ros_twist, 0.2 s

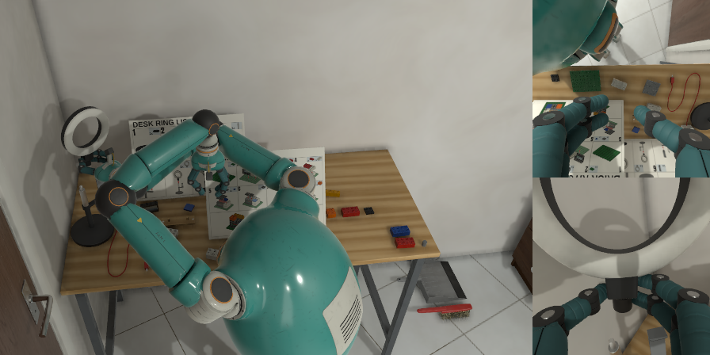R 702 -14 320, 98 -18 -10, -20 -97 -16, 23, tips 0 -21 144, 12 22 146, -12 17 145. L 264 -53 370, -1 0 -100, 82 57 -1, 28, tips 0 23 145, 12 -22 147, -12 -22 147. Base. Camera -398 847 1416, 35 -66 -67, -87 -50 3

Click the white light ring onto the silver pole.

right_twist: {linear: {x: 0.099, y: 0.137, z: -0.127}, angular: {x: -0.64, y: -0.28, z: 0.01}}
right_gripper: {position: 0.008}
right_thumb: {thumb_x: 0.000, thumb_y: 0.000, thumb_z: 0.000}
right_index: {index_x: 0.000, index_y: 0.000, index_z: 0.000}
right_middle: {middle_x: 0.000, middle_y: 0.000, middle_z: 0.000}
left_twist: {linear: {x: 0.001, y: 0.004, z: 0.000}, angular: {x: 0.00, y: 0.00, z: 0.00}}
left_gripper: {position: 0.029}
left_thumb: {thumb_x: 0.000, thumb_y: 0.000, thumb_z: 0.000}
left_index: {index_x: 0.000, index_y: 0.000, index_z: 0.000}
left_middle: {middle_x: 0.000, middle_y: 0.000, middle_z: 0.000}
cmd_vel: {linear: {x: 0.000, y: 0.000}, angular: {z: 0.00}}
